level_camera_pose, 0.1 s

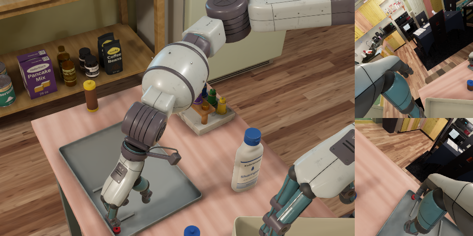R -101 953 686, 15 98 14, -75 20 -63, 47, tips 22 12 154, 21 105 155, 9 54 92. L 204 555 396, 0 100 0, 88 0 47, 119, tips 22 14 152, 30 -130 154, 6 -130 154. Base. Camera 1886, 1 68 73, 100 -2 0
R475738421515598514425520437047t500500500i500500500m500500500 L551639349500600500588500547119t500500500i500500500m500500500 B500500500

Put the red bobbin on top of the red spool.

R474739421515598514425520437048
